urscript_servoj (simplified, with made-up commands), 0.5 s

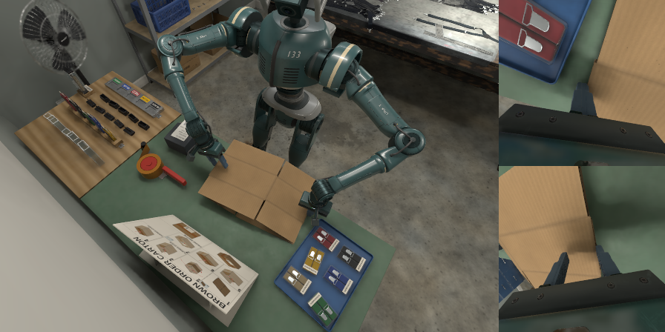R joints 99 22 -124 90 -64 46 43, 466 -41 949, -6 32 -95, 16 -93 -32, 51. L joints 51 70 -75 102 -107 70 43, 399 371 872, 1 -3 -100, 18 -98 3, 0. Torso joints 484. Base. Camera 817 416 1830, -40 -34 -85, -60 80 -3
right: servoj([1.7302, 0.3822, -2.1698, 1.5676, -1.1126, 0.7949, 0.7452])
right: rq_move(136)
left: servoj([0.8847, 1.2180, -1.3124, 1.7717, -1.8657, 1.2163, 0.7546])
left: rq_move(255)
set_torso([0.484])
set_base([0.000, 0.000, 0.0000])

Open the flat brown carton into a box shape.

right: servoj([1.7748, 0.3816, -2.1568, 1.5891, -1.0590, 0.8036, 0.7381])
right: rq_move(139)
left: servoj([0.8812, 1.2075, -1.3107, 1.7746, -1.8489, 1.1991, 0.7510])
set_torso([0.482])
set_base([0.000, 0.000, -0.0001])
